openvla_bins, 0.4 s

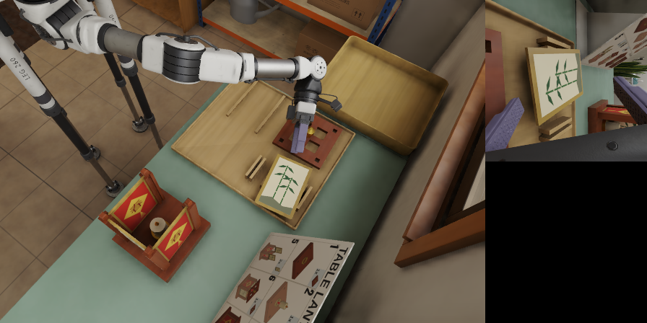R 151 -36 902, -18 98 2, -5 1 -100, 110. Base. Camera 875, 4 -45 -89

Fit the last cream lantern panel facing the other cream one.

125 148 131 128 128 128 255 128 128 128
